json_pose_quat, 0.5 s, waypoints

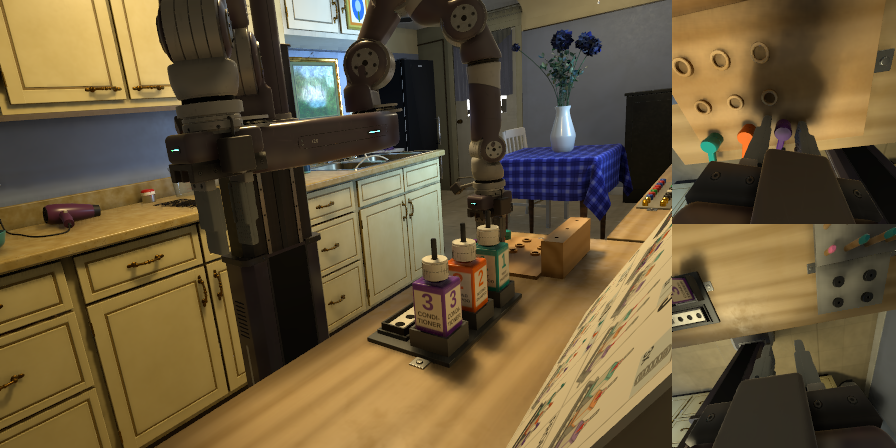R 285 -373 229, -1 1 -100, 1 -100 -1, 30. L 280 307 25, 1 1 -100, -32 -95 -1, 35. Base. Camera 715 -634 347, -69 69 -23, 72 68 -11
{"right": {"position": [0.285, -0.373, 0.229], "rotation": [0.003, -1.000, -0.007, 0.003], "gripper": 0.030}, "left": {"position": [0.280, 0.307, 0.025], "rotation": [0.004, -0.987, 0.163, -0.005], "gripper": 0.035}, "base": [0.000, 0.000, 0.000]}

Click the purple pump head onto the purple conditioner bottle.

{"left": {"position": [0.280, 0.307, 0.022], "rotation": [0.004, -0.987, 0.162, -0.005], "gripper": 0.015}}
